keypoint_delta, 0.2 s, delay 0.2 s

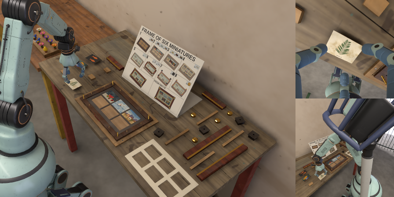R -380 1008 1225, 0 100 0, 65 0 -76, 68, tips 0 -42 147, 36 21 147, -37 21 146. Base. Camera 1075, 1 69 72, 100 -1 0

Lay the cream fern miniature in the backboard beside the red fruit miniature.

R493500504496499505502501498t500500500i501500500m500500500 B500500500
